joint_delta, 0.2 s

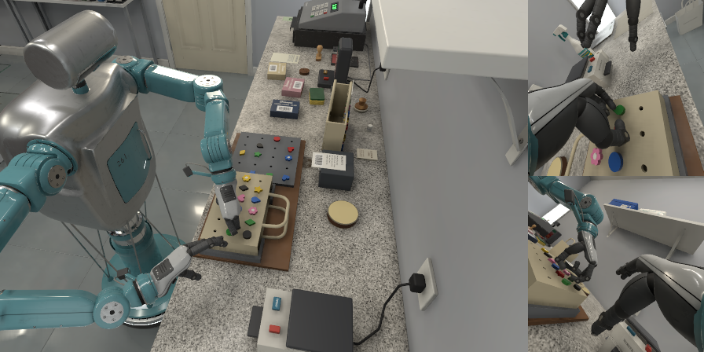R joints 9 95 -25 112 -141 -30 -139, 490 -316 154, 58 52 -63, 45 45 77, 96, tips 15 -12 123, 21 106 124, 4 106 125. L joints 96 -6 -87 70 75 -59 21, 502 -172 97, -2 4 -100, -54 84 4, 14, tips 17 -27 106, 17 -68 108, 6 -43 74. Torso joints 296. Base. Camera 688 -697 859, -12 69 -72, 99 17 0

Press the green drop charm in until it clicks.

R500500500499500499500500 L500515487522500509512499t500500500i500501500m500500500 B500500500
